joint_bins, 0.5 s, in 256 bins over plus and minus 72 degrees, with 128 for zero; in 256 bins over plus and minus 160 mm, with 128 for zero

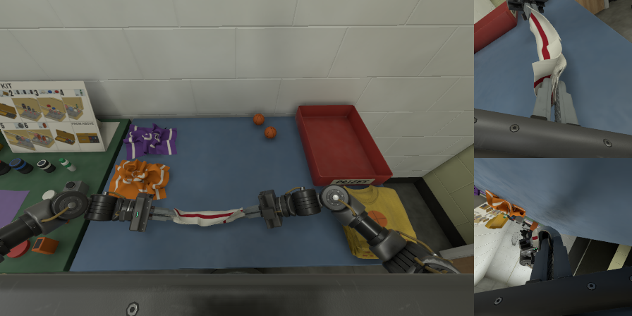R joints 13 29 -39 104 -58 -2 161, 352 -21 865, -3 91 -41, -74 -29 -61, 4. L joints 13 57 -45 103 -44 24 158, 346 216 866, 3 -91 -41, -75 25 -61, 7. Torso joints 823. Base. Head 0 54. Camera 123 0 1509, 58 0 -81, 0 -100 0

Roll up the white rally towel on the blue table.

132 130 120 130 132 123 82 0 132 130 122 131 131 122 81 14 128 128 128 128 128 128
